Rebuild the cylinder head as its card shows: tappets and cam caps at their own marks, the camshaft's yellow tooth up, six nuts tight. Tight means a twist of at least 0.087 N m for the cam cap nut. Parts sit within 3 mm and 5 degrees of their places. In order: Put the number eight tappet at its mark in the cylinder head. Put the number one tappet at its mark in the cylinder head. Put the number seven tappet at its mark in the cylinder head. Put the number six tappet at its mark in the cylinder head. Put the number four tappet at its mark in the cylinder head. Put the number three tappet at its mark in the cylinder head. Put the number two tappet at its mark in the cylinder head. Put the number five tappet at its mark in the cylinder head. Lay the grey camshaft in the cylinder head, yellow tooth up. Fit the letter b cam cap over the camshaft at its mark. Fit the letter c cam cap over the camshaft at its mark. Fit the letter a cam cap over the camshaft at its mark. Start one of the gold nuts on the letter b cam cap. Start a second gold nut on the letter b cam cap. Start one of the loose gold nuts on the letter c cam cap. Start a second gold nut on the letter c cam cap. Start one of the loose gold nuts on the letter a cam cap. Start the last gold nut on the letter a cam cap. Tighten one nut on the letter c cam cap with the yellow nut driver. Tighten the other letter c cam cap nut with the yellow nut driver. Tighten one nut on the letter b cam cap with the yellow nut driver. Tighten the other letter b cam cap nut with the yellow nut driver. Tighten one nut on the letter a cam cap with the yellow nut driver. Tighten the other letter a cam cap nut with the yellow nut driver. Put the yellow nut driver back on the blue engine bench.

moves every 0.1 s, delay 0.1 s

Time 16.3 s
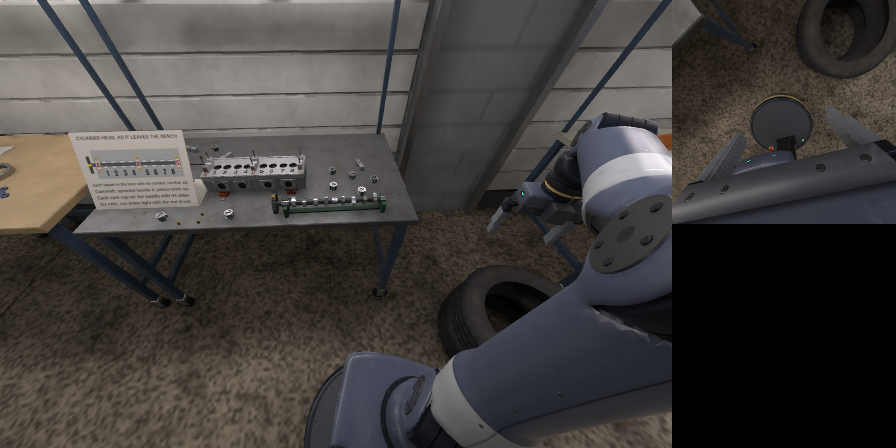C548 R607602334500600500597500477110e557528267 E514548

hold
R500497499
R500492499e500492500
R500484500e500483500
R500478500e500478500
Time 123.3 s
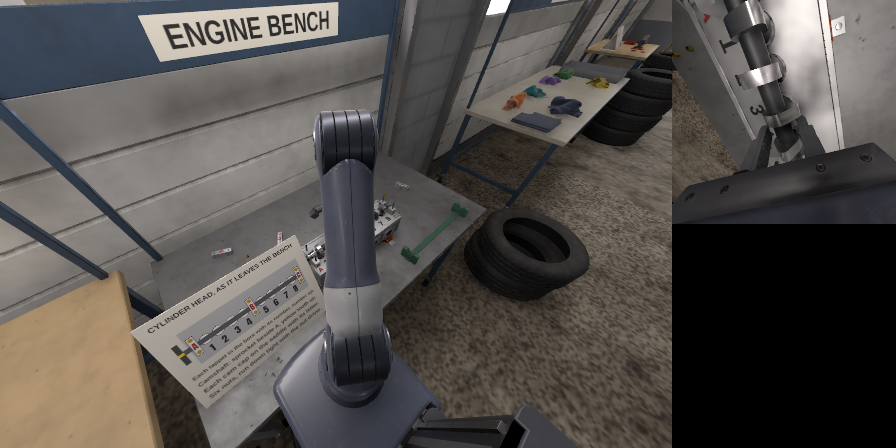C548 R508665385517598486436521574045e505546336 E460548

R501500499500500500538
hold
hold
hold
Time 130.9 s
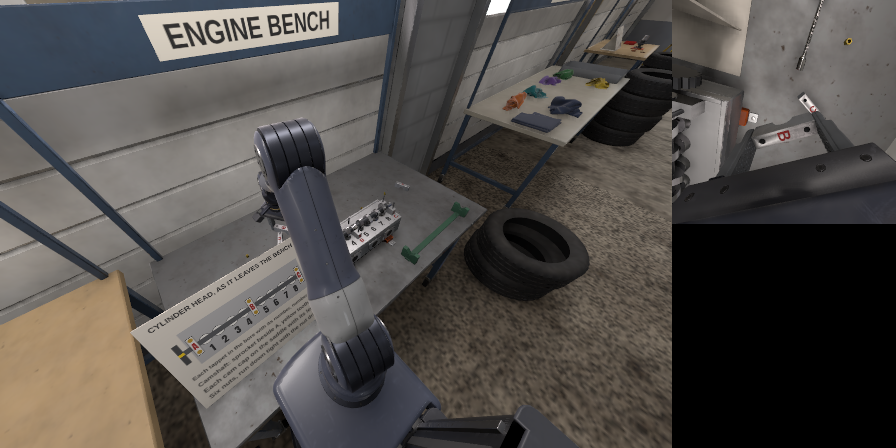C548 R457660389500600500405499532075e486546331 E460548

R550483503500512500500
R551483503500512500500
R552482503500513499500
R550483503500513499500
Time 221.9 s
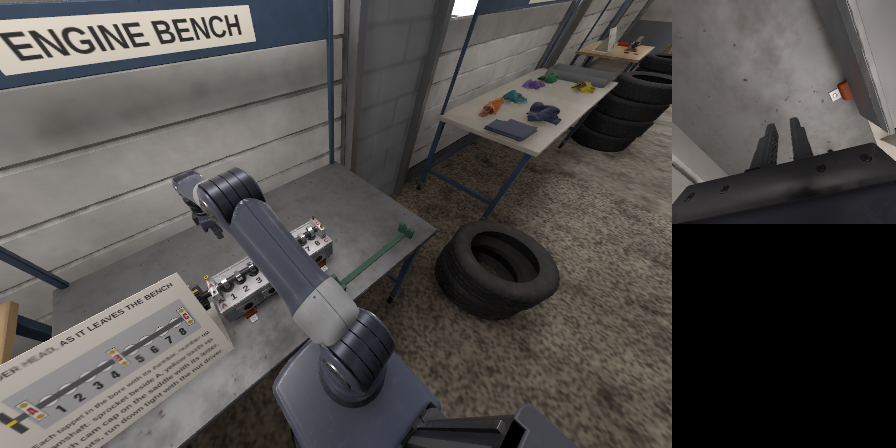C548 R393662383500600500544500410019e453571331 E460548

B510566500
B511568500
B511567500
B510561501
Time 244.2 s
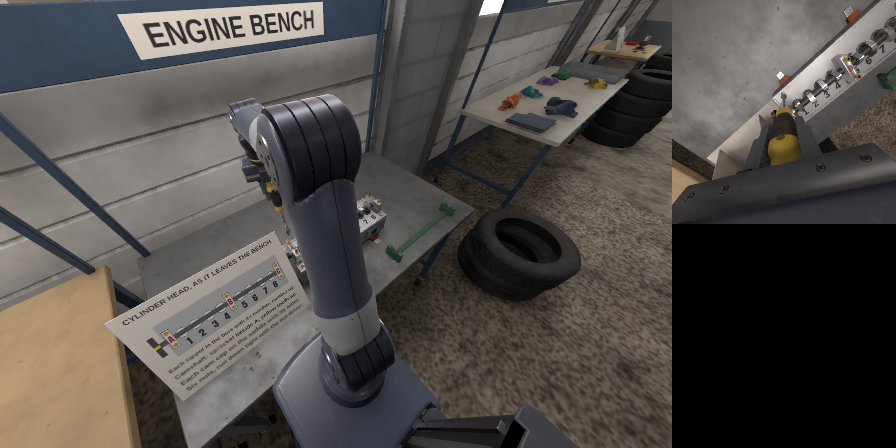C548 R458612380507600501595493531031e495532309 E460548

R549490519501478498500
R550489519501477498500
R549490519501478499500
R550490519501478499500
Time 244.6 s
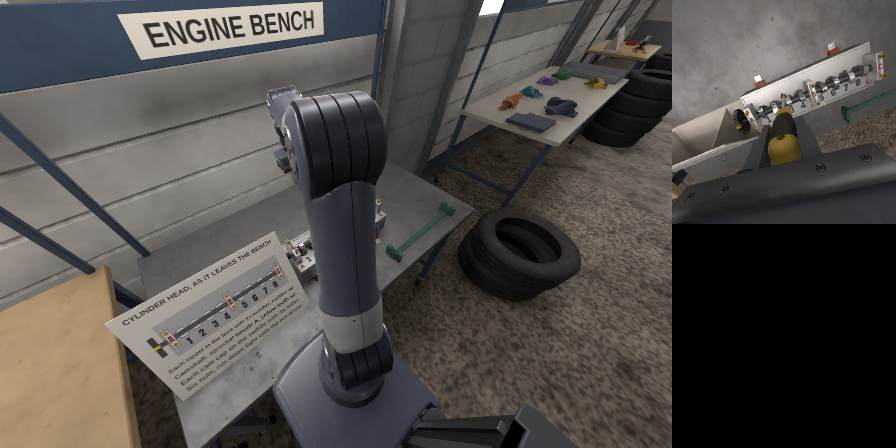C548 R482607390508600505577491564031e503531309 E460548

R550489519501477498500
R549489519501478498500
R549490519502478499500
R548490519502478499500
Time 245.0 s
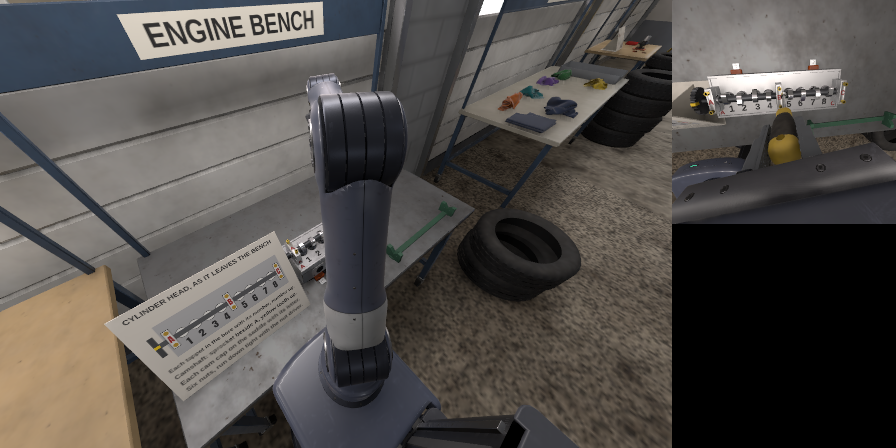C548 R503602399507599508552489585031e509532311 E460548

R548489519502478499500
R549489519501477499500
R549490519501478499500
R547492519502478499500
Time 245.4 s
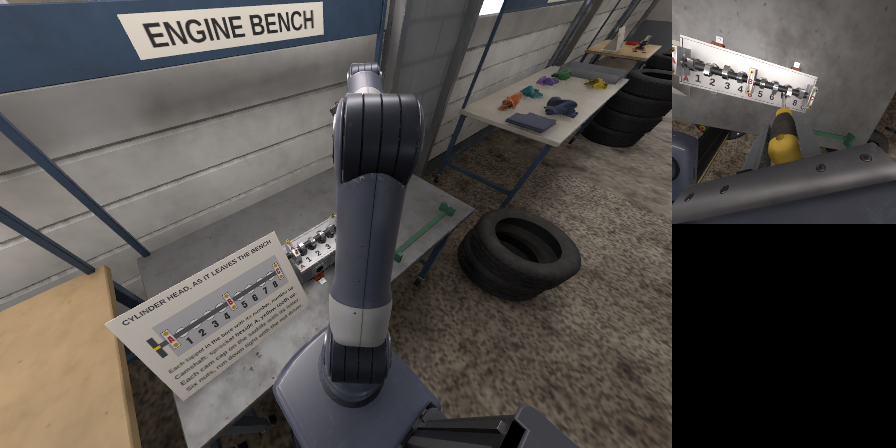C548 R524598407504599512521487597031e516534317 E460548

R546503518502479499500
R540515515502482499500
R526525510501488499500
R511526504501494500500
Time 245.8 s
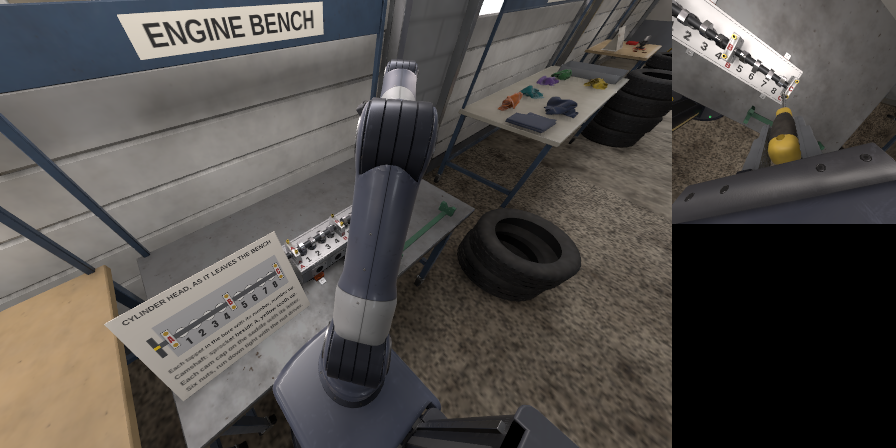C548 R542601415501599515493485599031e523539324 E460548

R502517500
hold
hold
hold
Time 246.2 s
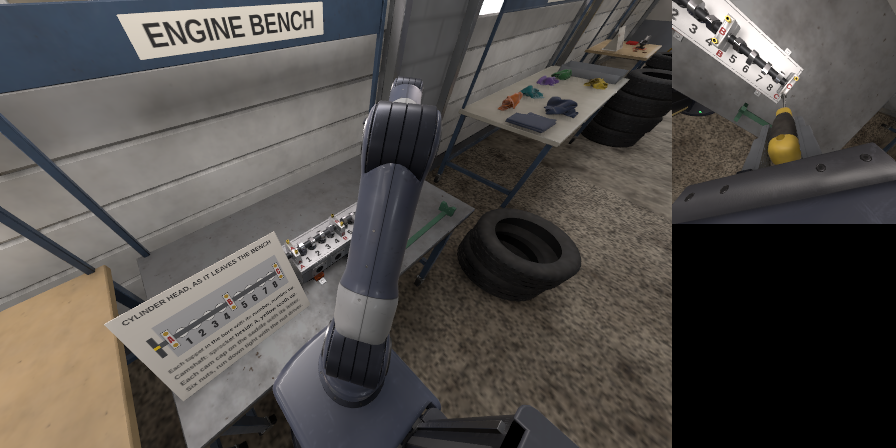C548 R544608416500599516489485598031e523539325 E460548

hold
R500500499
hold
R500500498500499499500
R501500498
R501501499500499500500
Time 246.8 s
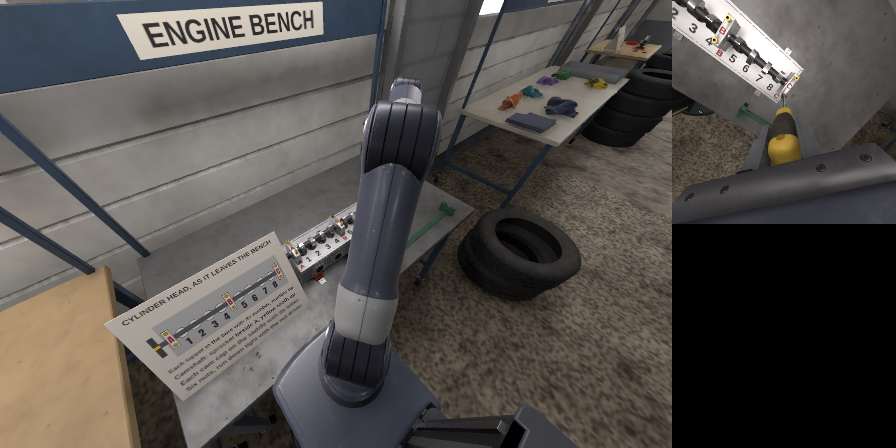C548 R544608415501599516489485598031e523539325 E460548

R500501499
R500501499
hold
R500500499
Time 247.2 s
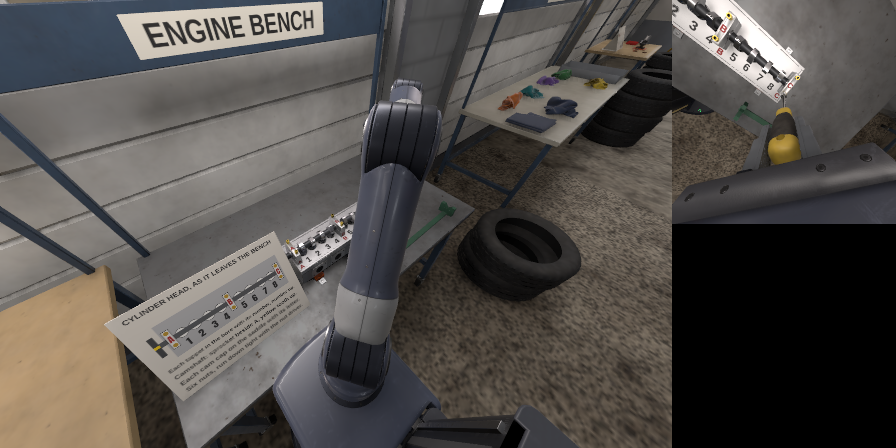C548 R544609415501599515488485598031e523539325 E460548

R499501499
hold
R500499499
hold
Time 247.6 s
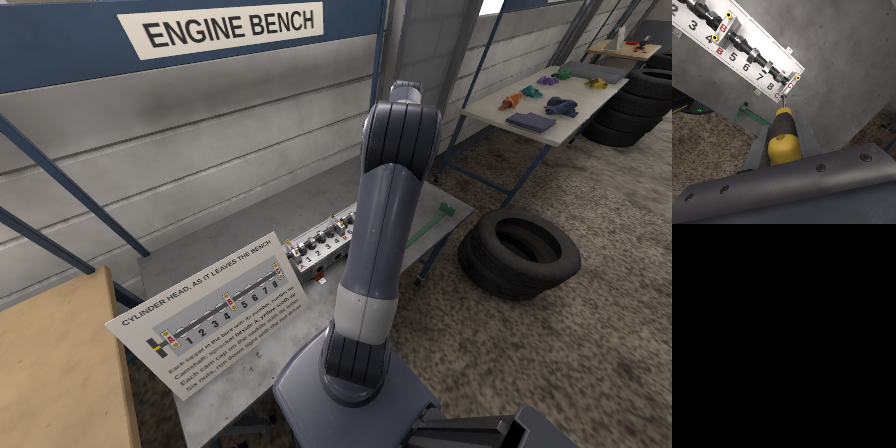C548 R544609415501599515488485598031e523539325 E460548

hold
hold
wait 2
R499499501
R499499502
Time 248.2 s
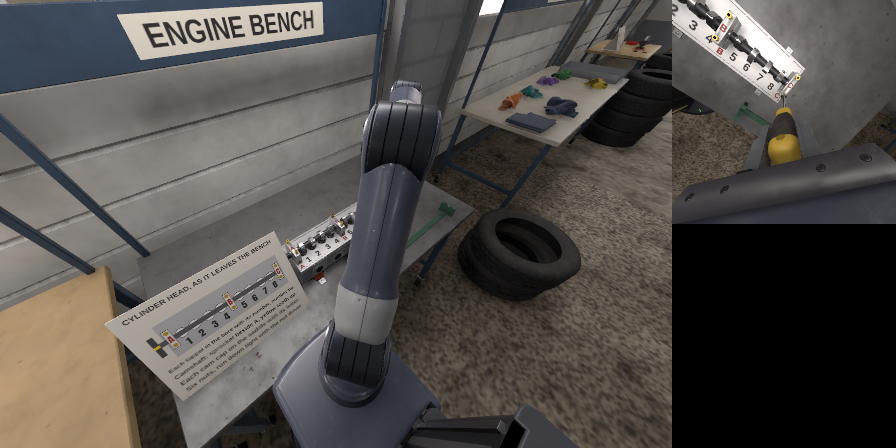C548 R544609415500599515488485598031e523539325 E460548

R499500502
R500500501500501500500
R500500500500507501500
R500500500500510501500
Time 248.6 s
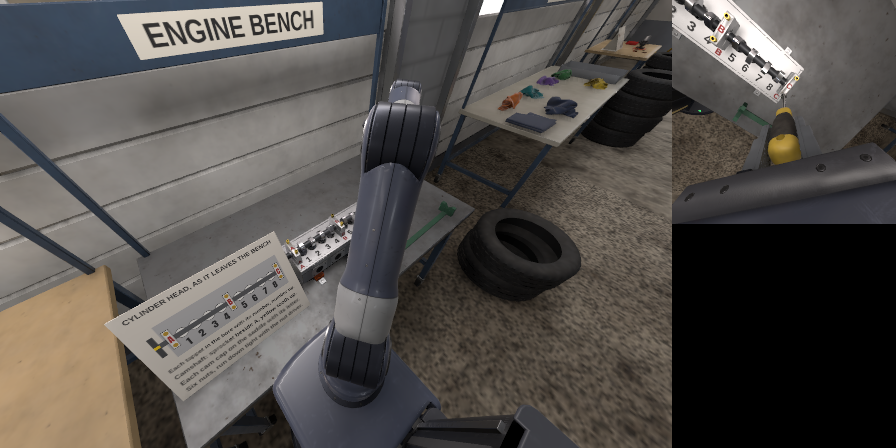C548 R544609416501599515492485599031e523540326 E460548

R500500499501494499500
R500500499501480497500
R500499499501498500500
R500499500500523503500
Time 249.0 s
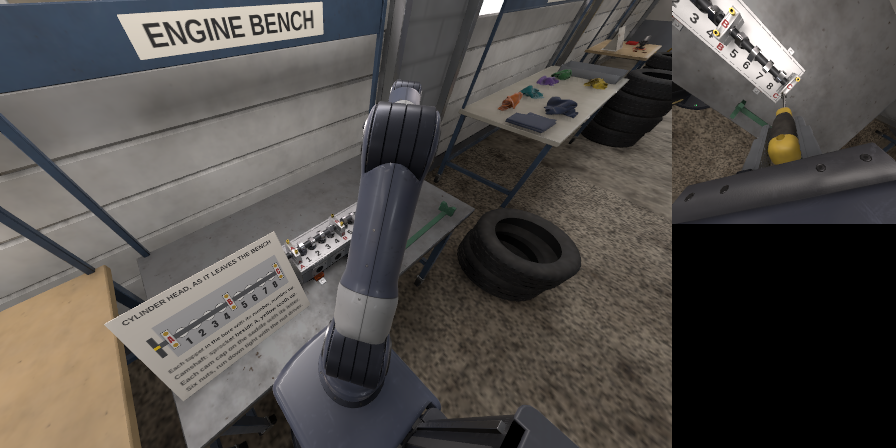C548 R544610416500599515486485598031e523539326 E460548

R500499500500522503500
hold
hold
hold
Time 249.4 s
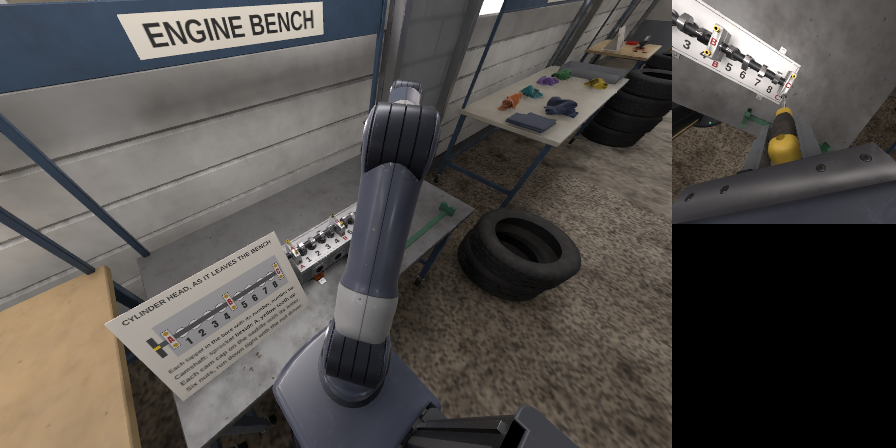C548 R544610416501599515505485599031e524540326 E460548

hold
hold
R499500499
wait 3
R499499503498523503500
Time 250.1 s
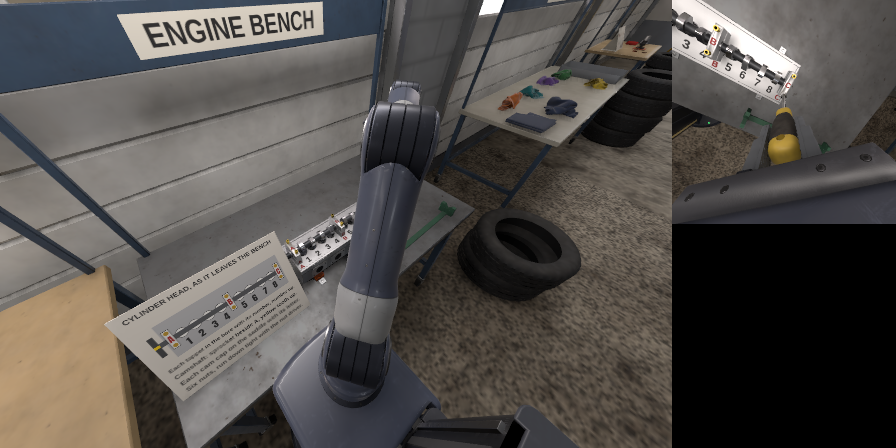C548 R544610416501599515505485599031e523540326 E460548

R499499508495547505500
R499500511493556505500
R499501512492557504500
R499502511493557502500
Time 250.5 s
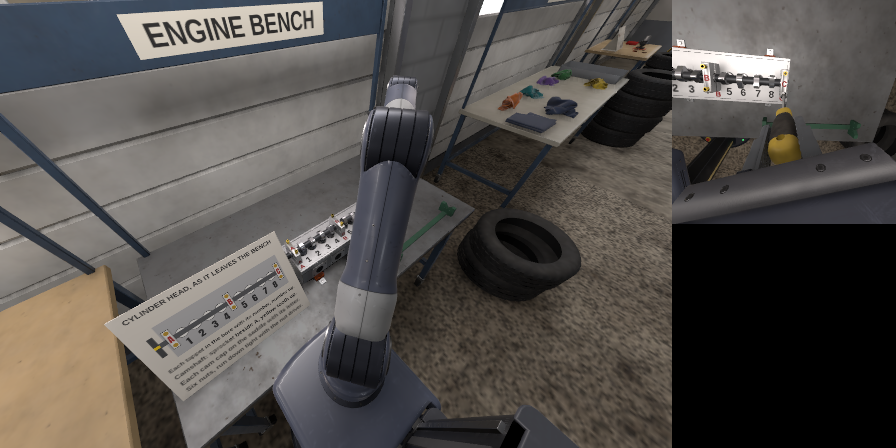C548 R544609419502600507556493582031e524544332 E460548

R499503508495556501500
R500503504497558501500
R500502501500557500500
R500501499501557500500
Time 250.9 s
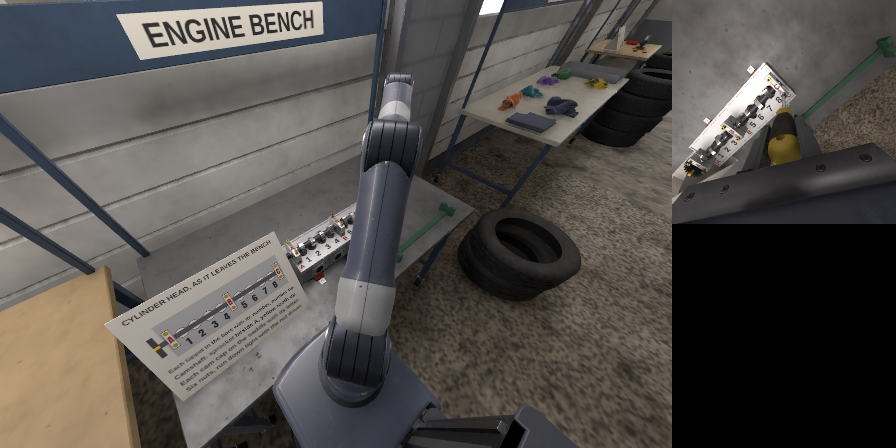C548 R543611423500600497600500501031e525552342 E460548

R500500498501556500500
R501500498501557500500
R500499499500558500500
R500499499500558500500
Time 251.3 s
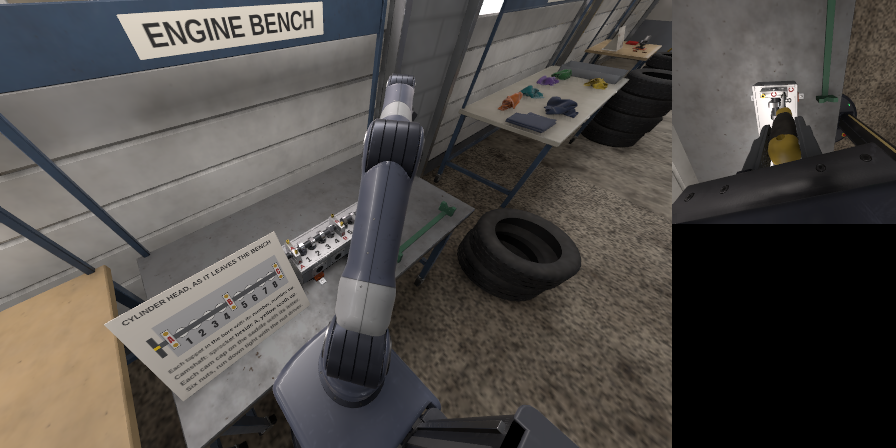C548 R543611423498600499567500426031e526551341 E460548

R500499498500557500500
R500499498500557500500
R500499498500556500500
R499499498500557500500
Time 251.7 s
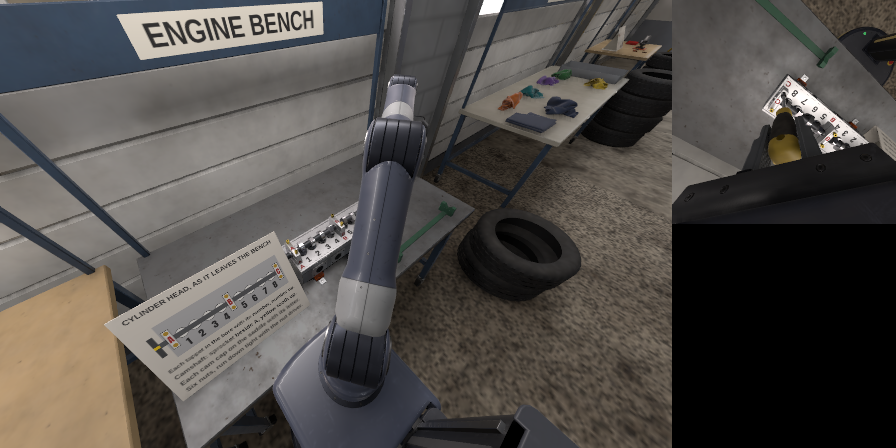C548 R544611423498600500489500401031e526550340 E460548

R499500498500558500500
R499500498500557500500
R499500498500558500500
R498499498500557500500
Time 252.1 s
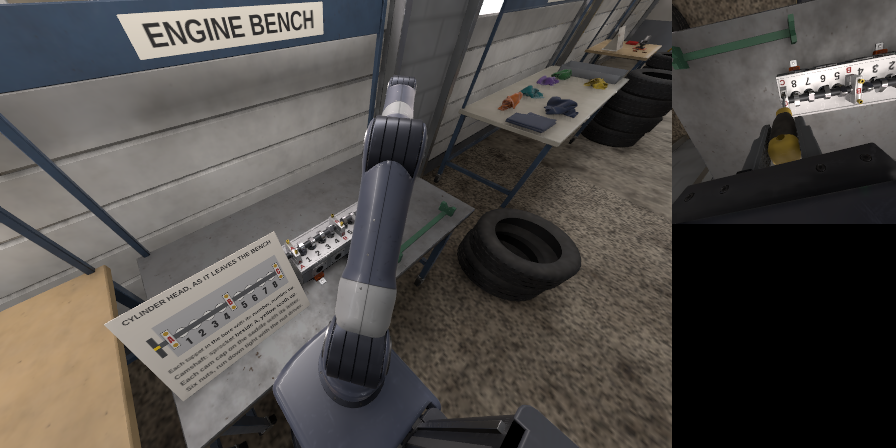C548 R543612422499600503418501443031e525549338 E460548

R498499499500553500500
R499499499499533500500
R500499499499512501500
hold
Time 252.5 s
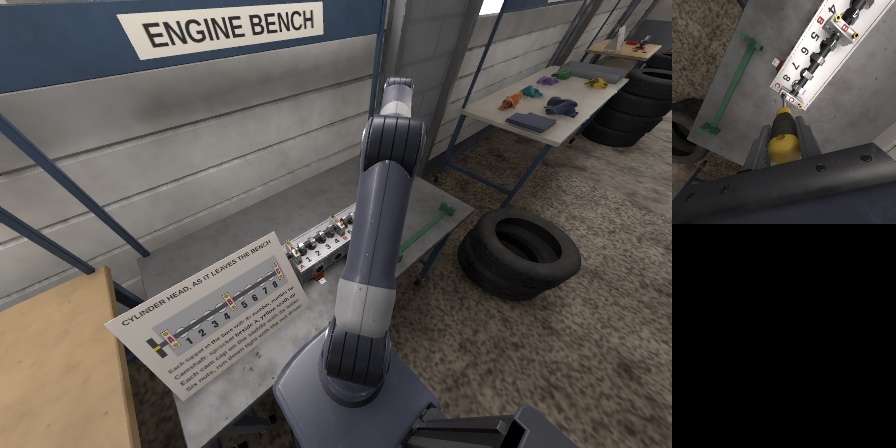C548 R543612422501600502400501501031e525549338 E460548

hold
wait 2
R499499498
R499499497
hold
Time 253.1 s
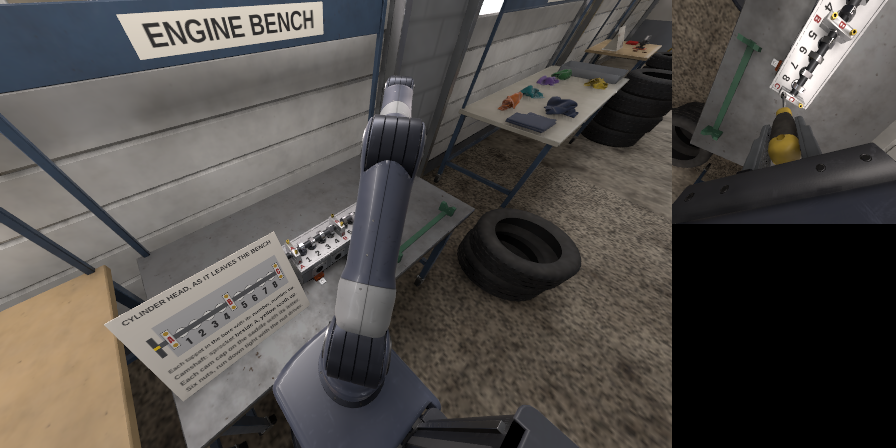C548 R543612422501600503400501502031e525548338 E460548

hold
R499499498
hold
R499500498499501500513
hold
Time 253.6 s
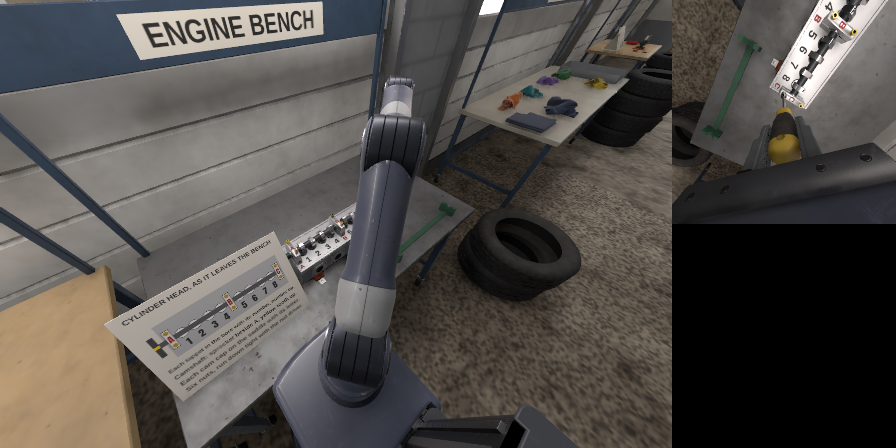C548 R543612422501600503400501502038e524548338 E460548

R499499499500500501500
R500499499
R500501499499487500500
R500504499499465500500
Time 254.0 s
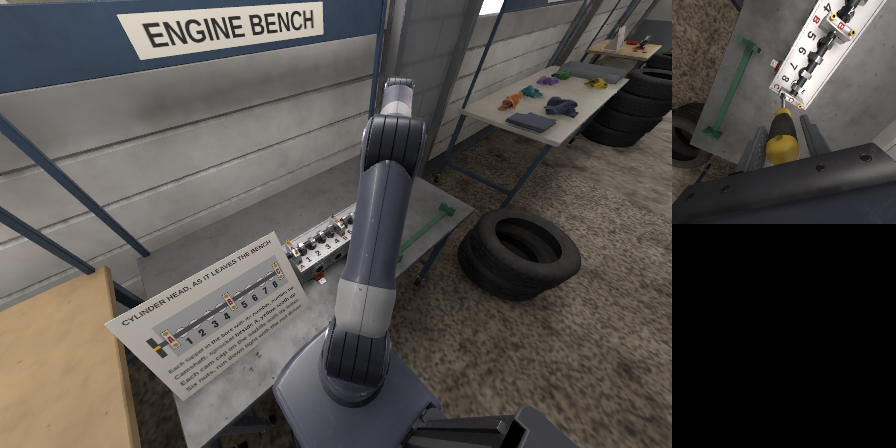C548 R543612422501600502400501495044e525549338 E460548

R500506500499450500500
R500506499499446500500
R500506500499444500500
R500506500499444499500
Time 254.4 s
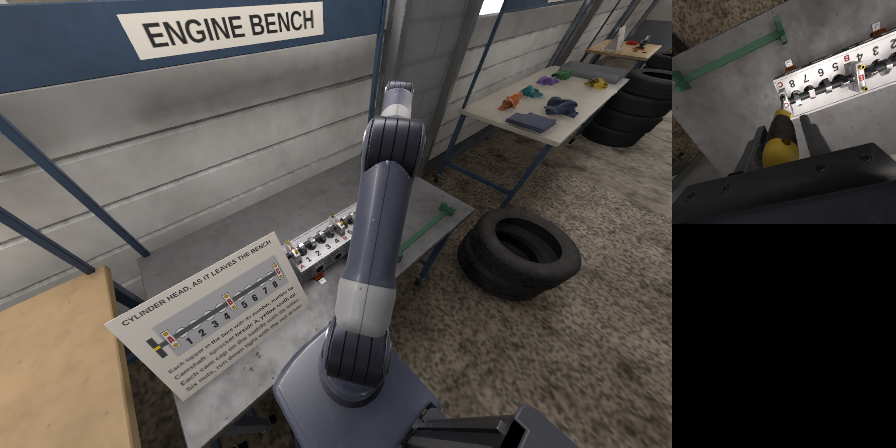C548 R543615422500600500433500426044e525550339 E460548

R500505499499444499500
R500503499499444500500
R500500499500443500500
R500499499500444500500
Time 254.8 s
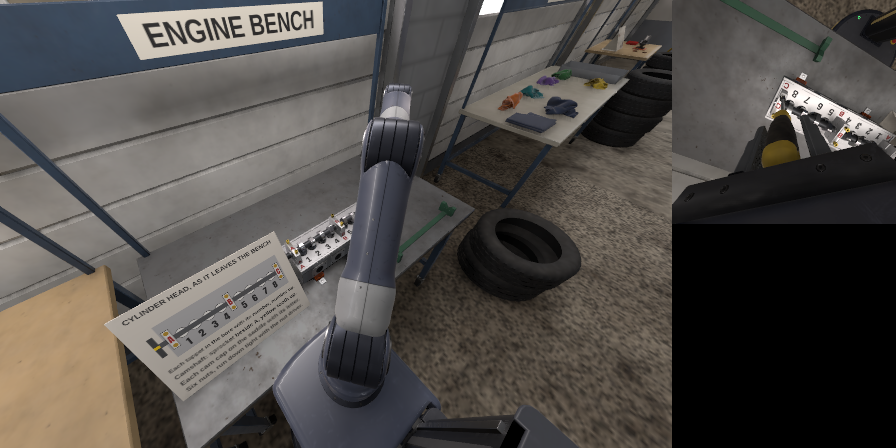C548 R543616422500600500510500400044e525550340 E460548

R500499499500444500500
R500500499500444500500
R500499499500445500500
R500499499500443500500
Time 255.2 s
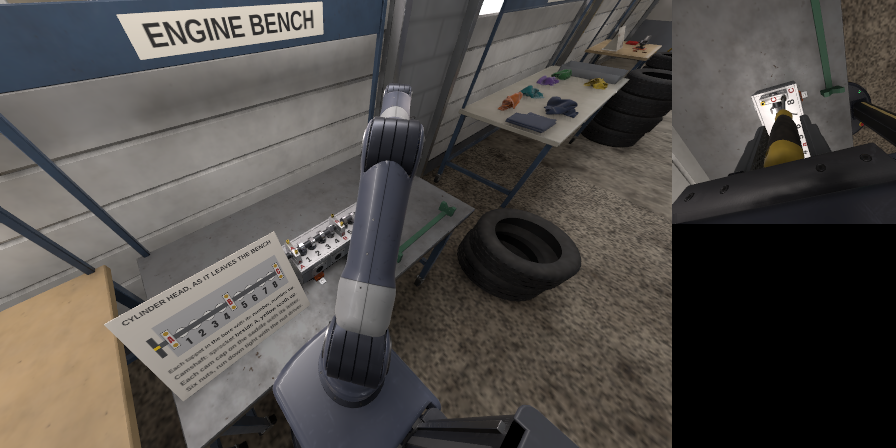C548 R543616422501600500581499441044e525550340 E460548

R500499499499444500500
R500499499499444500500
R499499499500443500500
R499500499500443501500
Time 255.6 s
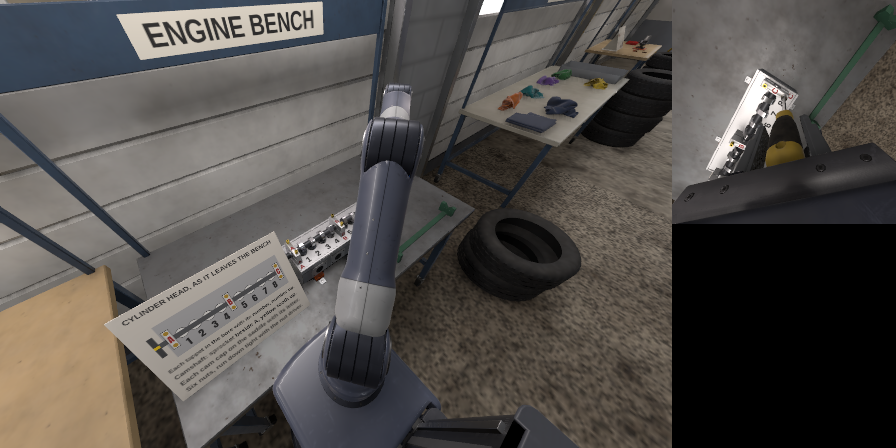C548 R543616422501600500598499521044e525550340 E460548

R500499499500445500500
R500499499500444500500
R500499499500445500500
R500500499500444500500
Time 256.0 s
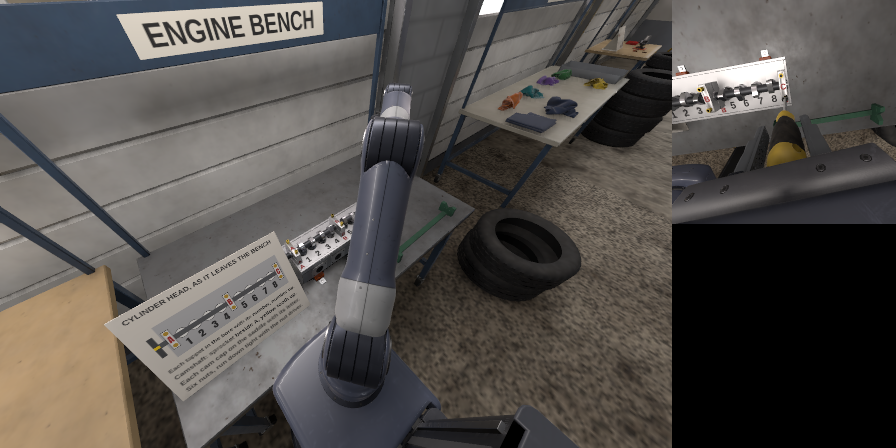C548 R543616422500600500559500580044e525550340 E460548

R500500499500444500500
R499499499500444500500
R500499499500444500500
R500499499500444500500
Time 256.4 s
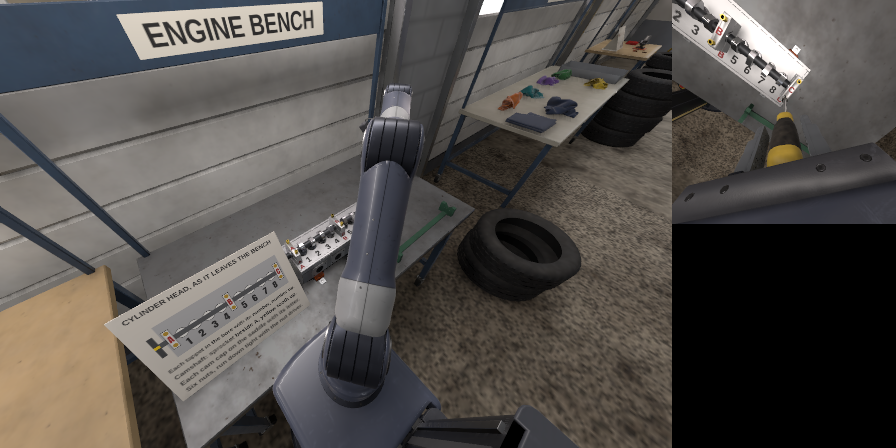C548 R543616422500600500469500595044e525550340 E460548

R500499499500445500500
R500499499500444500500
R500500499500457500500
R500500499500479500500
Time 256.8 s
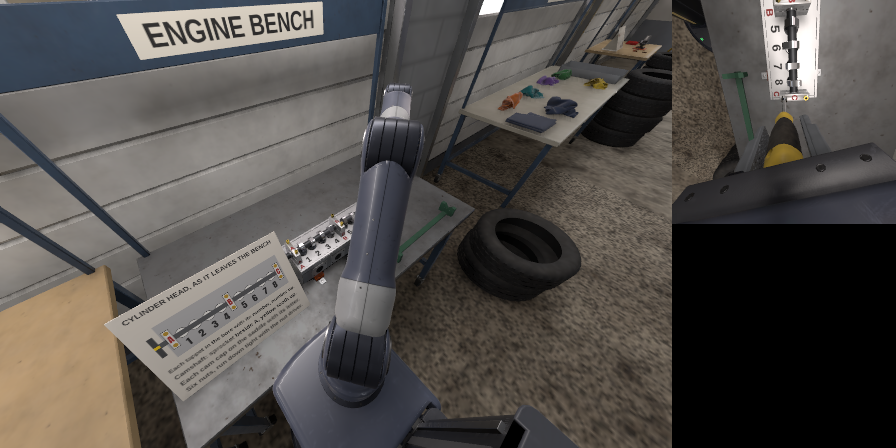C548 R543616422500600500412500548044e525550340 E460548

hold
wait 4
R500499500
hold
hold
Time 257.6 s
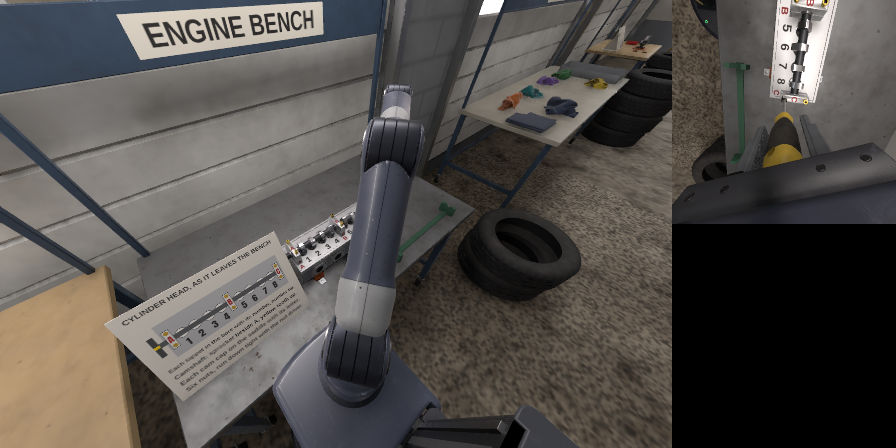C548 R543616423500600500410500544044e525551340 E460548

hold
R500499499500500500460
R500499499500500500460
R500499499500500500460
R500500499500500500465
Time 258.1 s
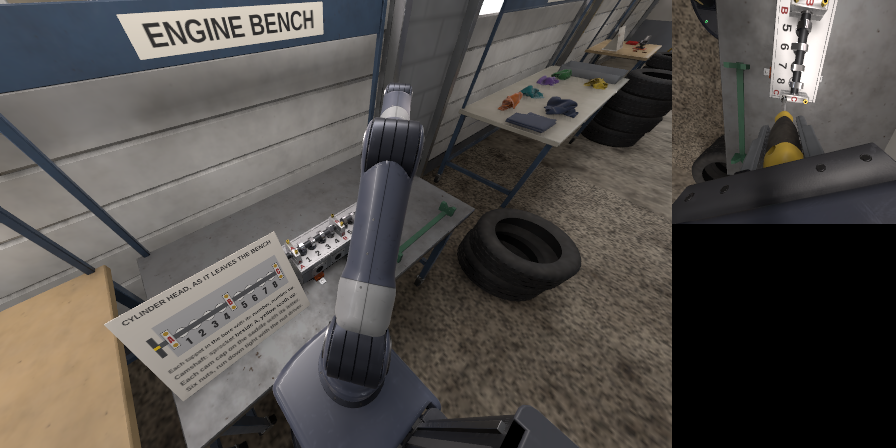C548 R543616423500600500410500544034e525551340 E460548

hold
hold
R499500499500513500500
R499500499500537500500
R499500499500554500500
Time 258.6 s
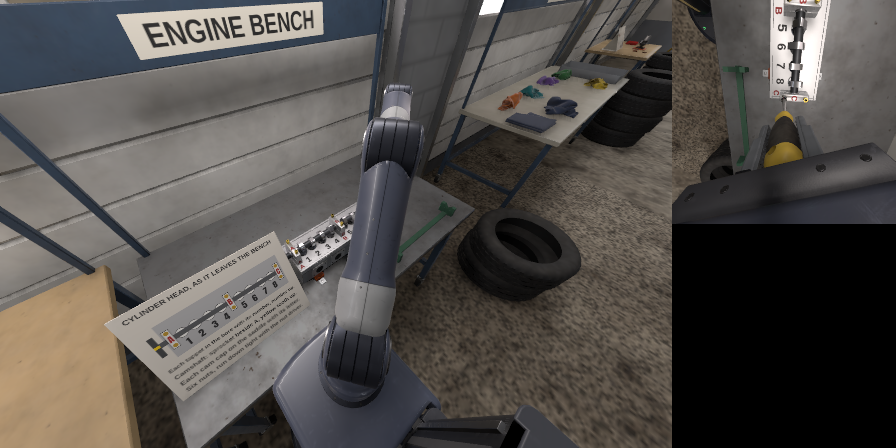C548 R543616423500600500424500565033e525551340 E460548

R500500499500559500500
R500499499500561500500
R500499498500560500500
R500499498500560500500
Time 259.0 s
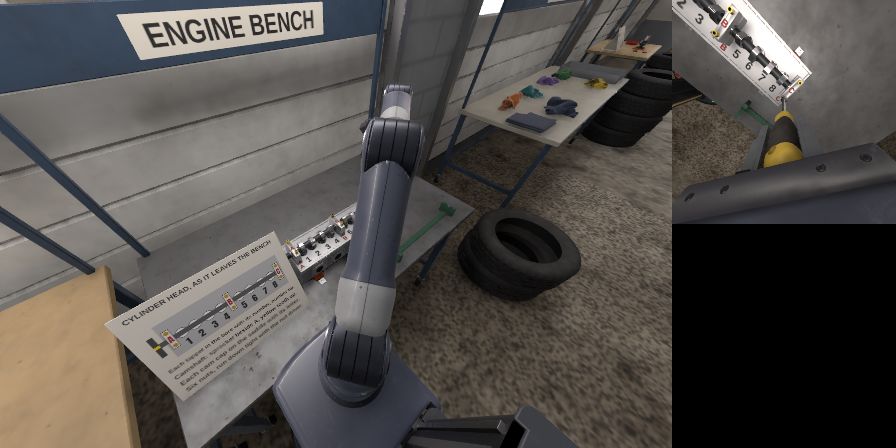C548 R543616423500600500501500600033e525550340 E460548

R500499498500561500500
R500499499499560500500
R499499499499560500500
R499499498499560500500
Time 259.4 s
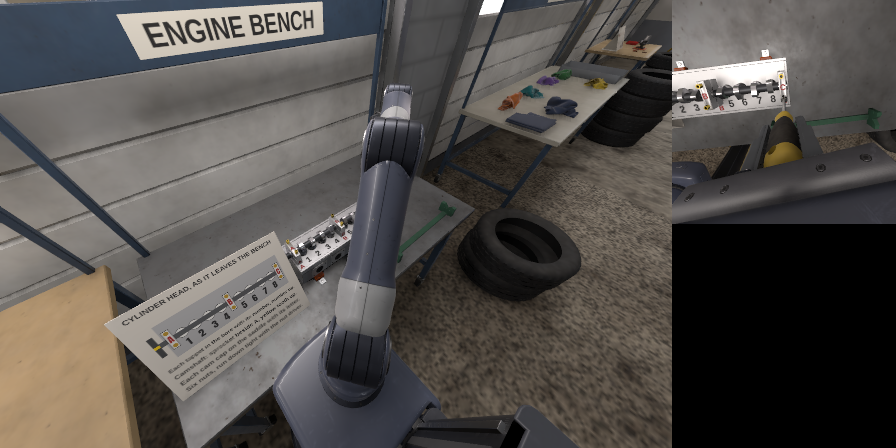C548 R543616423501600500580499560033e525550340 E460548

R499499498500559500500
R500499498500561501500
R500499498500560501500
R499499498499560501500
